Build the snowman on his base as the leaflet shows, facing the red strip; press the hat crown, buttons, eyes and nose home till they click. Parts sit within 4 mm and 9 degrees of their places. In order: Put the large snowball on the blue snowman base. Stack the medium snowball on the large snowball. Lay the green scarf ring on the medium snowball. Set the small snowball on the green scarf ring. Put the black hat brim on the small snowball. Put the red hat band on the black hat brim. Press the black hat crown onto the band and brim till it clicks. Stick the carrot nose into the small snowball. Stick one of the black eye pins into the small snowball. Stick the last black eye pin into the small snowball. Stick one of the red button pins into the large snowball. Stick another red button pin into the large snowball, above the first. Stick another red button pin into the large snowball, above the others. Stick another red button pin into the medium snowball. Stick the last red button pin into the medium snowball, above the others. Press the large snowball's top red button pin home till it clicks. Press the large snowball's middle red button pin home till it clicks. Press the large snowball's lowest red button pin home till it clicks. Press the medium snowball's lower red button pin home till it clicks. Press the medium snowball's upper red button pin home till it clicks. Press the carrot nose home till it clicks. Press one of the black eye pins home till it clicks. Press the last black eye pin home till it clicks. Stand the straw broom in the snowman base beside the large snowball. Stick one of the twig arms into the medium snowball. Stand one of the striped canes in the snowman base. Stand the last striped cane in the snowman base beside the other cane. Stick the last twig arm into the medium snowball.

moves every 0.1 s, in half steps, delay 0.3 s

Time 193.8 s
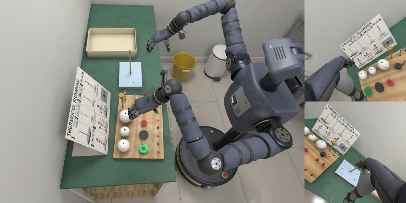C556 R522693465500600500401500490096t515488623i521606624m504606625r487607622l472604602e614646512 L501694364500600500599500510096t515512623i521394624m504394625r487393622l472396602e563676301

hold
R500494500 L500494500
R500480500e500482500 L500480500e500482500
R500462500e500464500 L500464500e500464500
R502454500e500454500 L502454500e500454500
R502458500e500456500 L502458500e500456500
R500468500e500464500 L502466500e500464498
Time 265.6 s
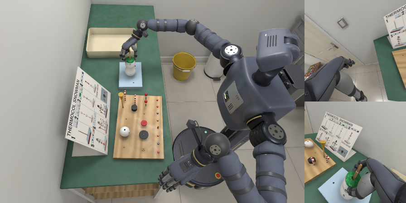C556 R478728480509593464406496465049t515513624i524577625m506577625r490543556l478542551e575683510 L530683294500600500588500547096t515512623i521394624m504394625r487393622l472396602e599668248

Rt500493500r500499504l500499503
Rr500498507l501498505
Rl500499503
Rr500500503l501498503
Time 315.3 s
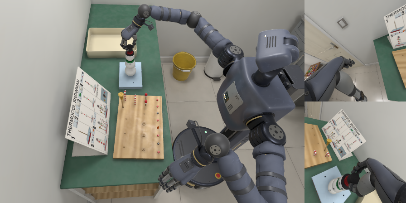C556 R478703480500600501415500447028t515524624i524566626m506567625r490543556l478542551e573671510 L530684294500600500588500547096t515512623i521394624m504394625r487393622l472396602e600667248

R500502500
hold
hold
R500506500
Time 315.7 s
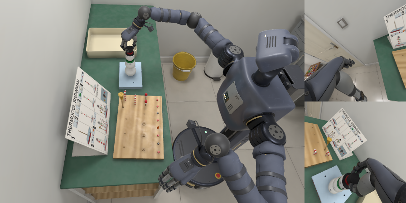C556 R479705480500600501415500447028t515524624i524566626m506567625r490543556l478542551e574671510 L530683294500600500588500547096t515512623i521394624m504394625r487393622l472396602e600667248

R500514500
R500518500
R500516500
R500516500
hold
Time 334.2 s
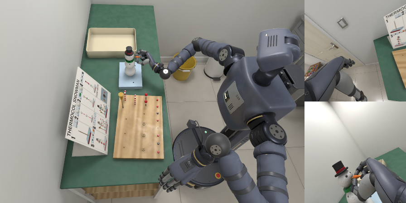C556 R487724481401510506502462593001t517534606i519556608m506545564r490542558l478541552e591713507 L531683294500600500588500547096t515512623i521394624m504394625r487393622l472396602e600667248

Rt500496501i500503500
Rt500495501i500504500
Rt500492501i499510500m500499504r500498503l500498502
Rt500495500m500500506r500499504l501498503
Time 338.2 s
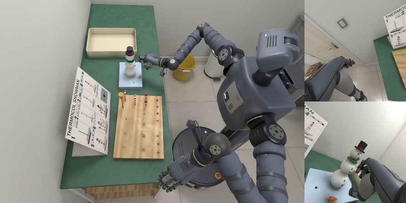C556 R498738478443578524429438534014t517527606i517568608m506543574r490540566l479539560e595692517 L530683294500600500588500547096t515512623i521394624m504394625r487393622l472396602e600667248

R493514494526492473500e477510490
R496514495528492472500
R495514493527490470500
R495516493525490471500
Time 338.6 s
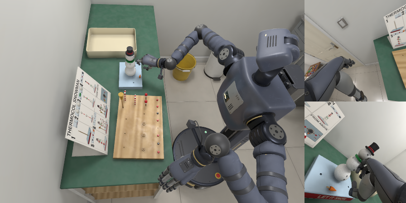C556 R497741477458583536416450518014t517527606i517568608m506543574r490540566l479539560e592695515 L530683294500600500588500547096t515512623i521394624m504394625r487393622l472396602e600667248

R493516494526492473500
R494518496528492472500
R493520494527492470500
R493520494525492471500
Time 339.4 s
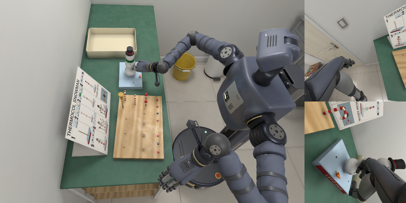C556 R496748476487576564401488494014t517527606i517568608m506543574r490540566l479539560e580702508 L530684294500600500588500547096t515512623i521394624m504394625r487393622l472396602e600667248

R499518498
R502506499502500499500
hold
hold
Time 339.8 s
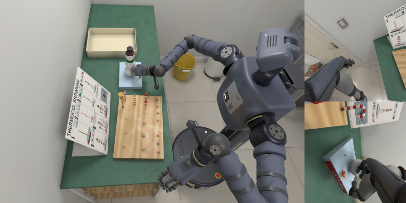C556 R495753476492570571401500489014t517527606i517568608m506543574r490540566l479539560e576705504 L530684294500600500588500547096t515512623i521394624m504394625r487393622l472396602e600667248

hold
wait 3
R498518501
R497534499498500501500
R499540498
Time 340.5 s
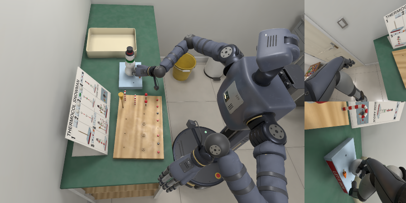C556 R495754476492569572401500489014t517527606i517568608m506543574r490540566l479539560e576706504 L530683294500600500588500547096t515512623i521394624m504394625r487393622l472396602e600667248

R500534500498498501500
R500528500500498500500
R500520500
R500512500
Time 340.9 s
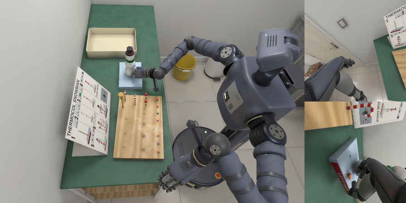C556 R495759475492570571401500489014t517527606i517568608m506543574r490540566l479539560e576708503 L530683294500600500588500547096t515512623i521394624m504394625r487393622l472396602e600667248

R500504500
hold
Rt501504500i501496500
Rt501505500i501495500
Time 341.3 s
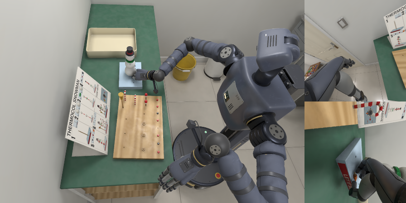C556 R495763476491570571401500488014t517527606i517568608m506543574r490540566l479539560e576710502 L530683294500600500588500547096t515512623i521394624m504394625r487393622l472396602e600667248

hold
Rt500499500i501495500
Ri500495500
Ri500495500
Ri501494500
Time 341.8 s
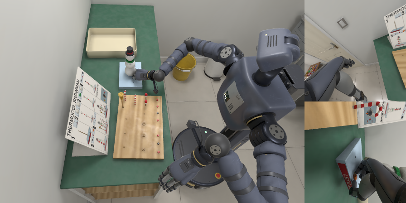C556 R495763475491570571401500488011t517529607i518565608m506543574r490540566l479539560e576710502 L530683294500600500588500547096t515512623i521394624m504394625r487393622l472396602e600667248

Ri501494500
Ri501494499
Ri501493499
Ri501494499
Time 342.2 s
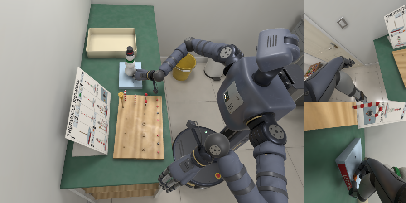C556 R495763475491570571401499488011t517527607i518562609m506543574r490540566l479539560e576710502 L530684294500600500588500547096t515512623i521394624m504394625r487393622l472396602e600667248

Ri501494499
Ri501494499
Rt500503499i500497498m500500499r500500499l500500499
Rt501505498i501496497m500500497r500500497l501500497
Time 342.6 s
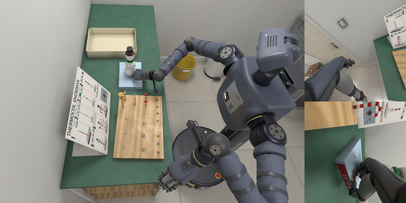C556 R495763475491570571401499488008t517527607i518557609m506543574r490540566l479539560e576710502 L530684294500600500588500547096t515512623i521394624m504394625r487393622l472396602e600667248

Ri501496497
Rt501503499m500500497r500500497l501500497
Rt500502500m500500497r500500497l500500497
Rm500500497r500500497
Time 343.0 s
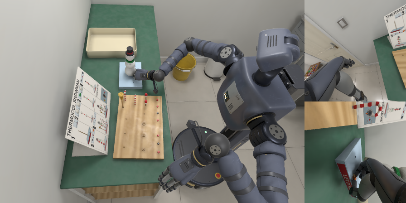C556 R495763475491570571401499488004t517530606i519554608m506543573r490540565l479539559e576710502 L530684294500600500588500547096t515512623i521394624m504394625r487393622l472396602e600667248

Rm500500497r500500497l500501498
Ri500496499m500500497r500501497
R500502500
R500492500m500500497l500501499e497490503
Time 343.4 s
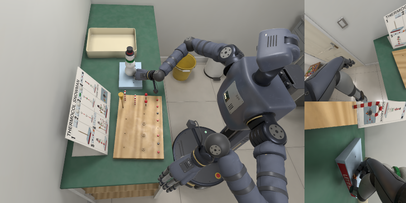C556 R495763475491570571401500488002t518532606i519554607m506544569r490540561l479539555e576710502 L530683294500600500588500547096t515512623i521394624m504394625r487393622l472396602e600667248

R501482502
R501474502m500501499r499501499l500501499
R503472503t500500499i501497498m500501501
R510474513500504500500m500500502r500501501l500500501
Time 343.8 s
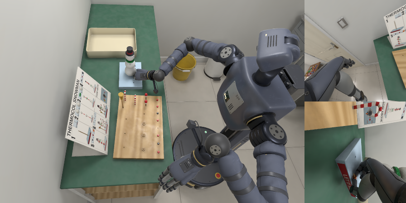C556 R495763475491570571401500488002t518532606i519554608m507544566r490541559l479540554e576709502 L530683294500600500588500547096t515512623i521394624m504394625r487393622l472396602e600667248

R521478526500510500500m500500502r500500502
R534490542500516500500
R546504555500522500500
R550514562500526500500
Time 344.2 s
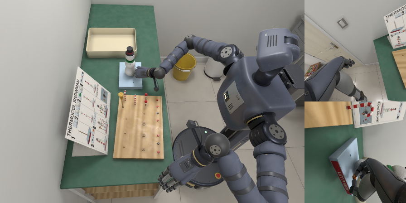C556 R496757477492570571401500489003t518531606i519554608m507544566r490542558l478541553e577706504 L530684294500600500588500547096t515512623i521394624m504394625r487393622l472396602e600667248

R550518562500528500500
R547522559500526500500
R546526555500522500500
R537530545500514500500
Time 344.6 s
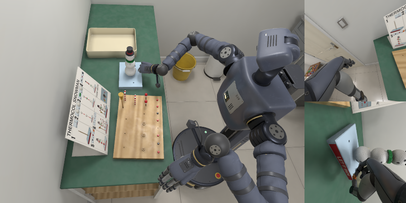C556 R505757487502570571400500504003t518531606i519554608m507544567r490541560l478541554e582703509 L530683294500600500588500547096t515512623i521394624m504394625r487393622l472396602e600667248

R525528531
R512518514502502499500
hold
hold
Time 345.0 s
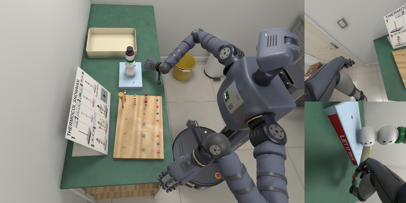C556 R515763499513570570402499519003t518531606i519554608m507544567r490541560l478541554e588700512 L530683294500600500588500547096t515512623i521394624m504394625r487393622l472396602e600667248

hold
hold
R500506500
R500514500
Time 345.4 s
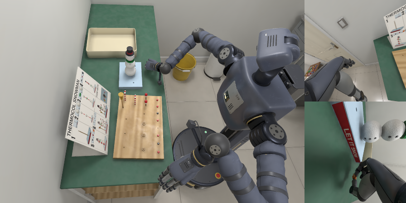C556 R516765501514570570402499520003t518531606i519554608m507544567r490541560l478541554e589700512 L530684294500600500588500547096t515512623i521394624m504394625r487393622l472396602e600667248

R502518499
R502516499
R500514500498498501500
R501512502
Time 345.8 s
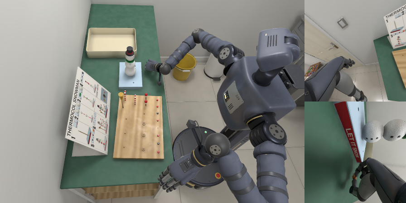C556 R516767501514570570402500520003t518531606i519554608m507544567r490541560l478541554e589700512 L530683294500600500588500547096t515512623i521394624m504394625r487393622l472396602e600667248

hold
hold
hold
Ri500499500
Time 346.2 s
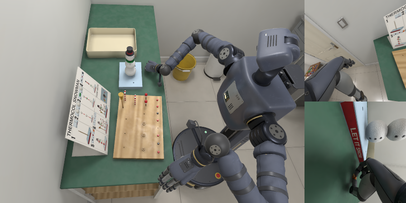C556 R517770501513570570402499519003t518531606i519554608m507544567r490541560l478541554e589701512 L530683294500600500588500547096t515512623i521394624m504394625r487393622l472396602e600667248

Rt501500500i500499500
Rt500498500i500501500
Rt500497500i500503499
Rt499495501i500504499
Rt499492500i499512500m500500502r500500502l500500501
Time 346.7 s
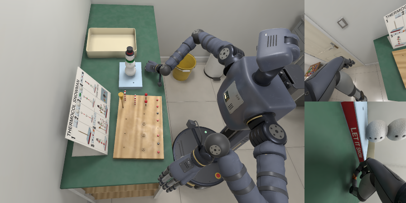C556 R517770501513570570402499519003t518531606i519554608m507544567r490541560l478541554e589701512 L530683294500600500588500547096t515512623i521394624m504394625r487393622l472396602e600667248

Rt499494500i498512500m500499504l500500502
Rt500499500m500499505r500500503
Rt500502500i499504500m500500504l500500502
Rm500500503r500500502
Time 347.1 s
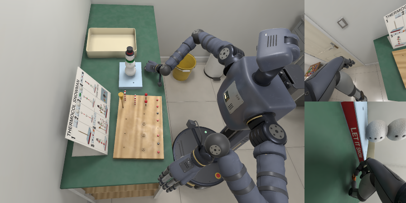C556 R517770501513570570402499519010t517527607i519558607m507544567r490541560l478541554e589701512 L530683294500600500588500547096t515512623i521394624m504394625r487393622l472396602e600667248

Rr500500502l500500502
hold
hold
R500480500m500500501r500499501l501499501
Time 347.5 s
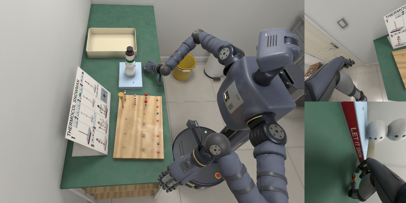C556 R517770501513570570402499519017t517524606i517569607m507543574r490541564l478541558e589701512 L530683294500600500588500547096t515512623i521394624m504394625r487393622l472396602e600667248

R500462500
R493454505496500501500r500499501
R484458509490500502500l501499501
R478470515480502504500
R477484518468502506500
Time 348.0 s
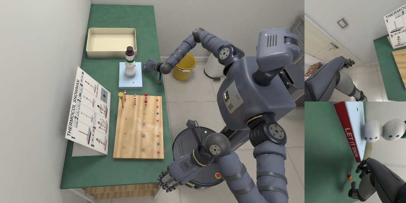C556 R517765501513571570402499519017t517524606i517569607m507543574r490540565l478540559e589699513 L530683294500600500588500547096t515512623i521394624m504394625r487393622l472396602e600667248

R477490518462500509500
R479490517462500509500
R481492512462500509500
R482494509462500509500
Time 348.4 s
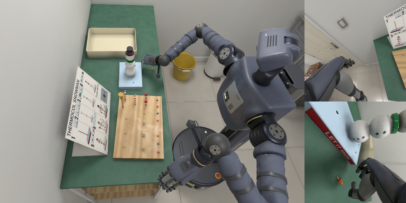C556 R512760503511582556402499520017t517524606i517569607m507543574r490540566l479539560e592693515 L530684294500600500588500547096t515512623i521394624m504394625r487393622l472396602e600667248

R492498501462500509500
R502502495462502509500
R512504491461502509500
R516504491460500507500
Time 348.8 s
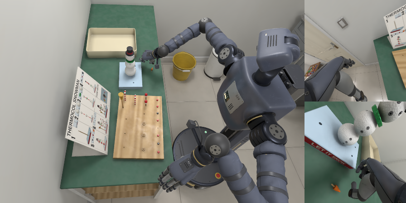C556 R508759505506595532402499520017t517524606i517569607m507543574r490540566l479539560e596685518 L530683294500600500588500547096t515512623i521394624m504394625r487393622l472396602e600667248

R519504493462500507500
R520508492462500509500
R523508489462500509500
R523508489466502507500
